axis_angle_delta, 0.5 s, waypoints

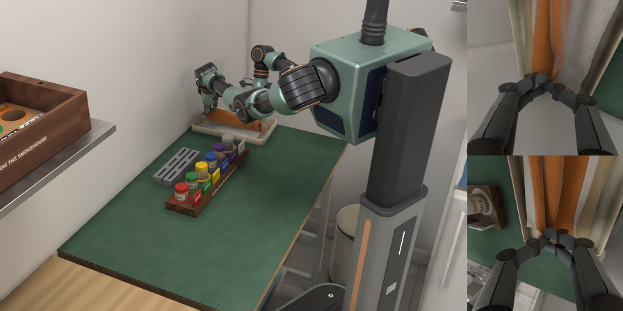R 578 -61 82, -22 26 -94, 49 -80 -34, 0, tips 0 -3 142, 12 7 146, -12 4 144. L 735 44 77, 37 -34 -86, -44 75 -49, 0, tips 0 6 142, 12 -4 145, -12 -6 144. Base. Camera -840 1192 1106, 66 -53 -54, -62 -79 2

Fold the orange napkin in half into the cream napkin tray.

right position: 0.6 -1.0 1.6; rotation: -0.79 -0.59 -0.15 2.7; thumb: 0.0 1.4 -0.8; index: 0.0 -1.5 -0.8; middle: 0.0 -1.1 -0.6
left position: 0.7 -1.1 1.4; rotation: -0.84 -0.50 -0.22 3.5; thumb: 0.0 -1.5 -0.8; index: 0.0 1.4 -0.7; middle: 0.0 1.2 -0.6
base: 0.0 0.0 0.0
